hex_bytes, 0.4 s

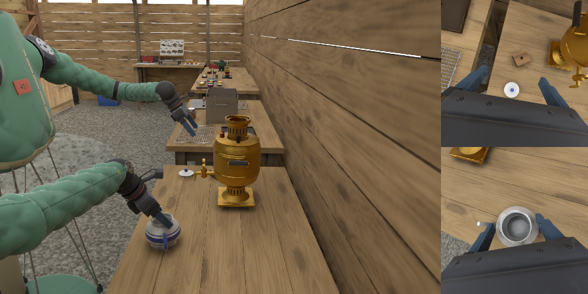R -171 535 814, 49 82 29, 51 0 -86, 86. L -113 414 1324, 58 82 0, 0 0 -100, 108. Base. Camera 628, 0 35 94, 100 -1 0

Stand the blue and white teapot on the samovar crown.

8018047F78048008017A680080080080080080003A800800800
